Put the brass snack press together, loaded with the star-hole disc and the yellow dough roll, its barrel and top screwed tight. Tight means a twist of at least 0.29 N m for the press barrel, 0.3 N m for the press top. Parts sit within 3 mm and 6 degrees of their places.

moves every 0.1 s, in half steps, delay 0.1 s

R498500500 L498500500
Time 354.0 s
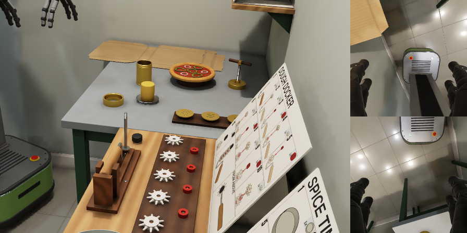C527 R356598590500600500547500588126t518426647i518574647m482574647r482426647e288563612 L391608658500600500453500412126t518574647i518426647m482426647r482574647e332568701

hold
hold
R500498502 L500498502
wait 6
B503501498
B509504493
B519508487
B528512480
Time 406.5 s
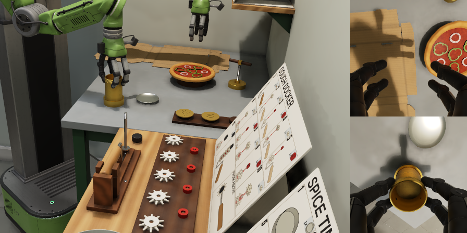C527 R459629559500600500555500417041t518471646i518528646m482528646r482471646e389588582 L533612649500600500475500403071t518544646i518456647m482456647r482543647e459566659

R496512500500550502500i501477493m501477492r501524492
R496512500500530502500i501477493m501476492r501524492
Rt500517495i501477493m501476492r501525492
Ri501476493m501475492r501526492
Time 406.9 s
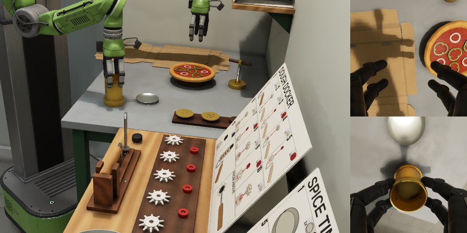C527 R459629559500600500528500404041t518471646i518528646m482528646r482471646e389589582 L533612649500600500475500403071t518544646i518456647m482456647r482543647e459566659

Rt500518495i501476492m501475492r501526492
R494510499t499513497i501482495m501481495r501520495 Lt500497501i500503500m500503500r500498500
R496508500t500504499i500494499m500493499r500507499 L496500498t500491501i500508500m500508500r500492500
R496506500t500499500i500501500m500501500r500499500 L494498495t500488500i500512500m500512500r500488499
R496504500t500499500m500501500r500499500 L491498491t500498500i500503500m500503500r500497500
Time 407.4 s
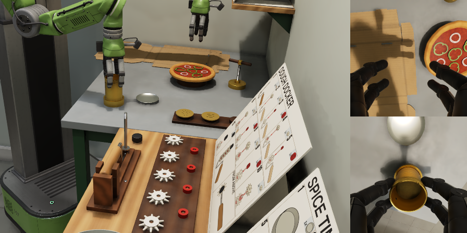C527 R459629558500600500528500404041t519471646i518528646m482528646r482471646e389589582 L533612649500600500475500403065t518540647i518459647m482459647r482541647e458566659

R498502500t500499500i500502500m500502500r500499500 L489498487500502498500t500494499i500509499m500509499r500492499
R498498500t500498500i500502500m500502500r500499500 L492498479499502494500t500497500i500504500m500504500r500496500
R498494500t500497500i500504500m500504500r500497500 L499498474495500487500i500504499m500504499r500495499
R498480500t500497500i500503500 L509500469494500481500i500501500m500501500r500499500
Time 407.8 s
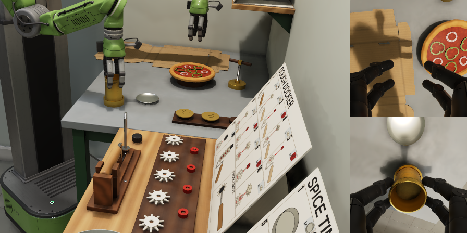C527 R459629558500600500528500404046t519468646i518530646m482531646r482468646e390589582 L532612646502600500474500403047t518532646i518469646m482469646r482532646e456567658

R498464500m500502500r500498500 L518504464494502475500
R496450496i500502500m500501500 L522508464495502473500
R495444493m500501500 L523510468492502475500
R491444489i500502500m500502500 L523510468492502477500
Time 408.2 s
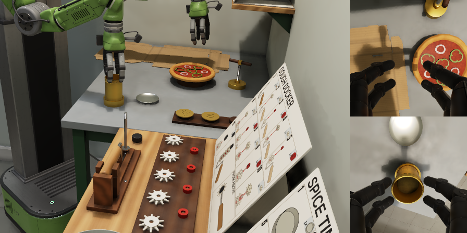C527 R459622558500600499528500404052t519465646i518533646m482533646r482466646e391586581 L536613638518598496474501404045t518531647i518469646m482469646r482531646e453573658

R481454464502498500500i500502501m500502501 L528516465493502473500
R470468435502496500500 L532520459491504467500
R457484405500494500500 L531520453490504463500
R449494386498492500500 L529516451488504463500
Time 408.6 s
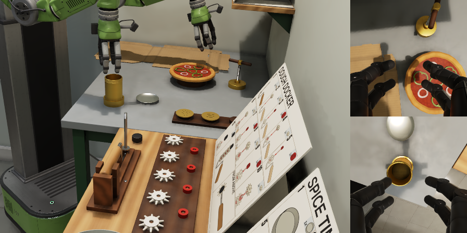C527 R456612551500600501530501404054t519465646i518536647m482536647r482465646e390578579 L543617631536593490472500404045t518531647i518469646m482470646r482531646e449579657

R444500378498492500500t500499501e492484461 L529514453489504465500
R444500376500492500500e494478455 L526512456489504467500
R446500378500492500500 L522508464489504469500
R449498386498492500500 L515508471490504475500
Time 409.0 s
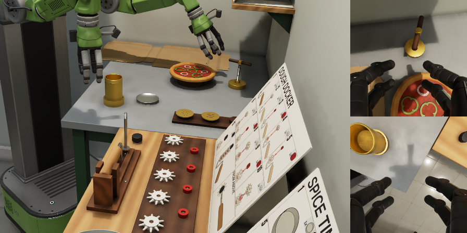C527 R445612525500600501535501406056t519464647i518536647m482536647r482465646e388574570 L550619620557580482469500405045t518531647i518469646m482470646r482531646e443584658

R459498408496492500500 L510504481494502483500
R468498433 L505504488497502490500
R481498464 L500500496499502494500
R493498487
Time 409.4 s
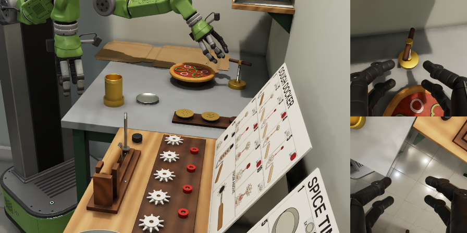C527 R436612505500600501540501408056t519464647i518536647m482536647r482465646e388572561 L553621615566572477467500405045t518531647i518469646m482470646r482531646e441587658

hold
hold
R500498502500498500500
hold
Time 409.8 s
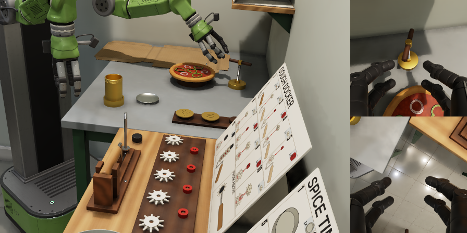C527 R435612503500600500540500408056t519464647i518536647m482536647r482465646e388572560 L553621615567571477467500406045t518531647i518469646m482470646r482531646e440587659

R498498500500500500500
L500500500
R498498502 L506502501
L514508497
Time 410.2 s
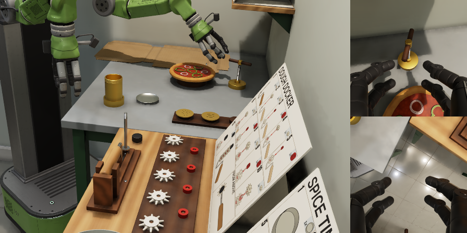C527 R435612503500600500540500408056t519464647i518536647m482536647r482465646e388572560 L553621615567571477467500406045t518531647i518469646m482470646r482531646e440587658

L531514491
L548520487t500498500i500501500m500501500r500498500
L560520482t500495500i500504500m500504500r500496500
L564518478t500495500r500496500
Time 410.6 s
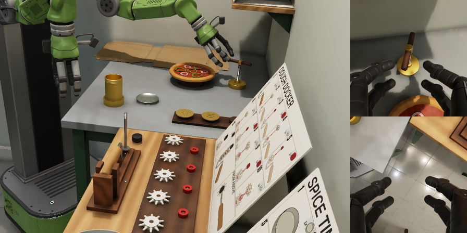C527 R435612503500600500540500408056t519464647i518536647m482536647r482465646e388572560 L560624613566571477467500406045t518530647i518470646m482470646r482531646e446586656

L558510480t500495500i500504500m500504500r500496500
L546504484t500496500i500504500m500504500r500496500
L527500493t500498500i500502500m500502500r500498500
L512498497t500493498i500510498m500510498r500490498
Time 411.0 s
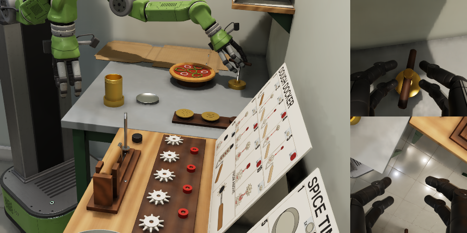C527 R435612503500600500540500408056t519464647i518536647m482536647r482465646e388572560 L572627609566571477467500406034t518524647i518474646m482474646r482526646e458584651

Lt500499500i500500501m500500501r500500501
Lt500495499i500506499m500506499r500494499
Lt500500501i500500501m500500501r500500501
Lt500497501i500504501m500504501r500496501
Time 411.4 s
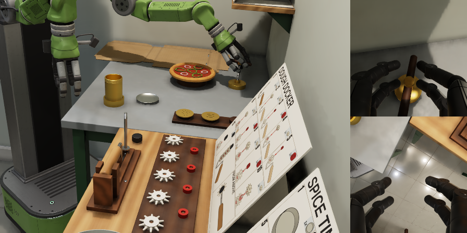C527 R435612503500600500540500408056t519464647i518536647m482536647r482465646e388572560 L574627608567571477467500406025t518520646i518479646m482479646r482521646e460583651

Lt500502501i500503501m500503501r500497501
Li500505500m500504500r500495500
Li500506500m500506500r500494500
Li500505500m500505500r500495500
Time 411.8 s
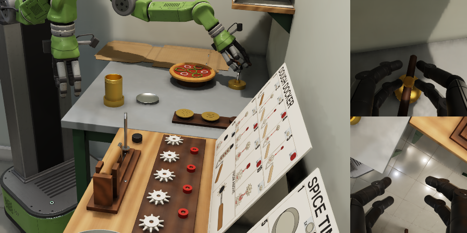C527 R435612503500600500540500408056t519464647i518536647m482536647r482465646e388572560 L574627608567571477467500406021t518520647i518483647m482483647r482517647e460583651

Li500505500m500505500r500495500
Li500505500m500505500r500494500
Li500505500m500505500r500494500
Li500505500m500501500r500499500
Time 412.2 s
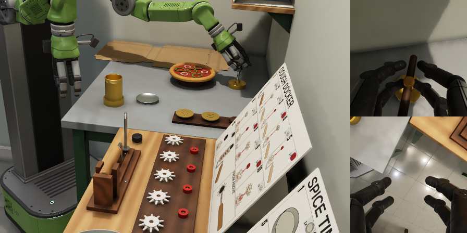C527 R435612503500600500540500408056t519464647i518536647m482536647r482465646e388572560 L574627608567571477467500406016t518521647i518489647m482488647r482512647e460583651

Li500506500r500500499
Lt500495498i500506497m500508496r500491496
Lt500488496i500514492m500517492r500481492
Lt500483493i500521487m500525487r500473486
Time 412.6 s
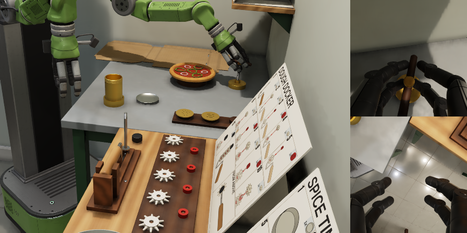C527 R435612503500600500540500408056t519464647i518536647m482536647r482465646e388572560 L574627608567571477467500406010t518520646i518494647m482489647r482512647e460583651

Lt500483493i500523486m500527486r500472485
hold
Lt500485494
L498494500r500472485
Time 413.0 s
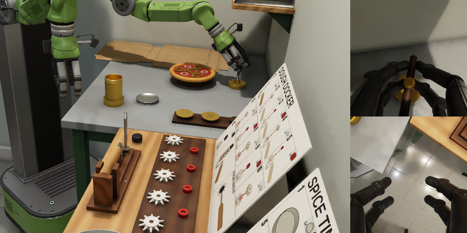C527 R435612503500600500540500408056t519464647i518536647m482536647r482465646e388572560 L574627608567571477467500406006t518517645i518494646m482491646r482510647e460583651

L498492500
L498486500
L498482502
L498480502
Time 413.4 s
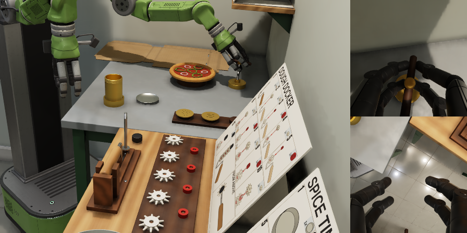C527 R435612503500600500540500408056t519464647i518536647m482536647r482465646e388572560 L574626608566571477467500406006t518517645i518495645m482491646r482510647e460583651

L498478502
hold
hold
L498496500
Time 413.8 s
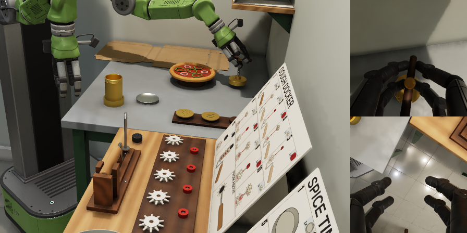C527 R435612503500600500540500408056t519464647i518536647m482536647r482465646e388572560 L574623608567571477467500406006t518517645i518495645m482491646r482510647e460583651

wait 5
L498496502i500522488m500526486r500472484
hold
hold
L493496491
L488496479
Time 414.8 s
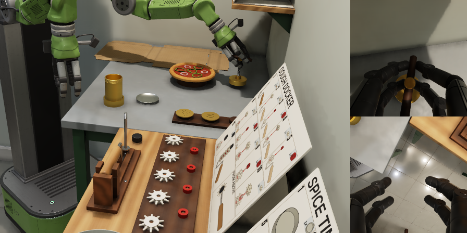C527 R435612503500600500540500408056t519464647i518536647m482536647r482465646e388572560 L574623608567571477467500406006t518517645i518495645m482491646r482510647e460582651

L478496456
L468496439
L455496423
L446496416
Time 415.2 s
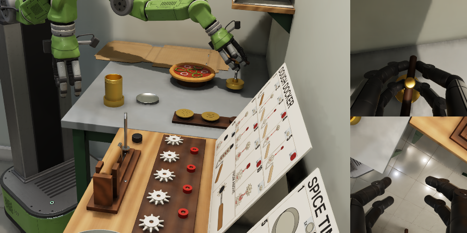C527 R435612503500600500540500408056t519464647i518536647m482536647r482465646e388572560 L569623597567571477467500406006t518517645i518495645m482491646r482510647e459583648

L436496417
L429496423
L422498430
L419496440
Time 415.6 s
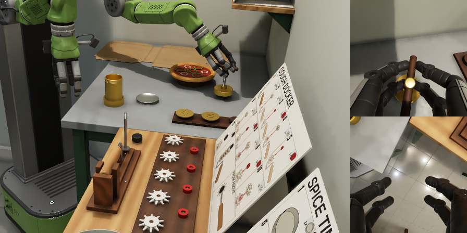C527 R435612503500600500540500408056t519464647i518536647m482536647r482465646e388572560 L556623580567571477467500406006t518517645i518495645m482491646r482510647e454583644

L413496447
L408498455
L405498463
L410498473i499521489r499471484
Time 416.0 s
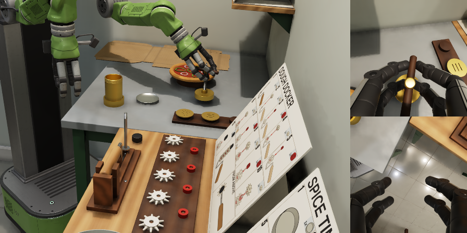C527 R435612503500600500540500408056t519464647i518536647m482536647r482465646e388572560 L537622569567571477467500406006t518517645i518495645m482491646r482510647e447585643

L429502483
L449506489
L470510495
L486514501
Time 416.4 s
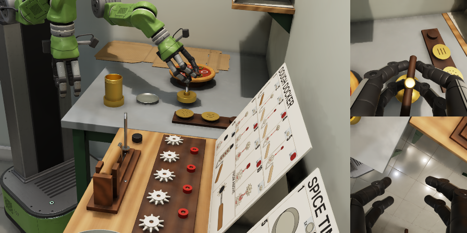C527 R435612503500600500540500408056t519464647i518536647m482536647r482465646e388572560 L523623565567571477467500406006t518517645i518494646m482491646r482510647e441586645

L496514502
L500510502
L500504502
L500502504t500489496i499516492m499520490r499478489
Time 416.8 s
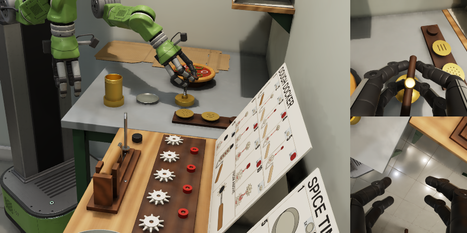C527 R435612503500600500540500408056t519464647i518536647m482536647r482465646e388572560 L522627565567571477467500406006t518516645i518494646m482491646r482510647e440587646

Lt500496499i500506498m500507497r500492497
L498498502t500501500i500499500m500499500r500501500
Lt500501500i500499500m500499500r500501500
Lt500502500i500499500m500499500r500501500
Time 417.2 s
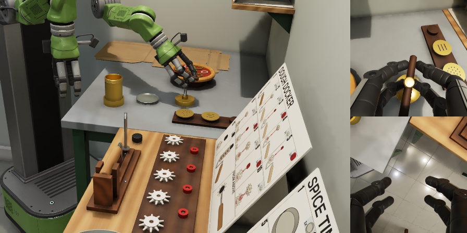C527 R435612503500600500540500408056t519464647i518536647m482536647r482465646e388572560 L522627565567571477467500406009t518518646i518493646m482489647r482512647e440587646

Lt500502499i500498499m500499499r500502499
Lt500506499i500493499m500494499r500507499
Lt500511500i500482499m500483499r500515499
Lt500516501i500478501m500480500r500519500
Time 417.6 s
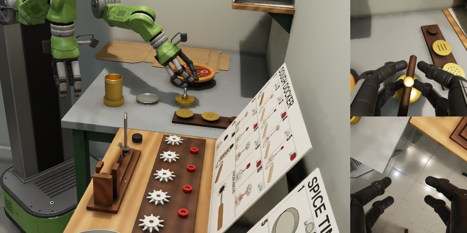C527 R435612503500600500540500408056t519464647i518536647m482536647r482465646e388572560 L522627565567571477467500406019t518523645i518488646m482485646r482516646e440587646

Lt500518501i500477501m500479500r500520500
Lt500518501i500479501m500481501r500519500
Lt500511500
Lt500504500m500493500
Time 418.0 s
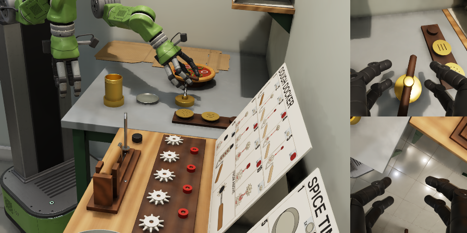C527 R435612503500600500540500408056t519464647i518536647m482536647r482465646e388572560 L522627565567571477467500406068t518545647i518461647m482460647r482539647e440587646

Lt500499500
Lt500497500
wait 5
L500498502
hold
hold
L500498504502500504500
